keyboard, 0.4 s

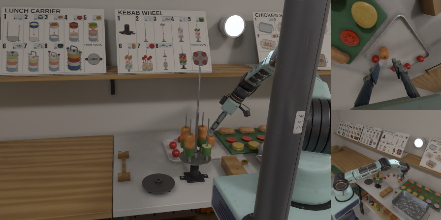R 238 503 1206, -46 87 19, -39 -1 -92, 45. Base. Camera 603, 0 32 95, 100 -1 0

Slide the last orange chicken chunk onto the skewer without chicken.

> f8 w1
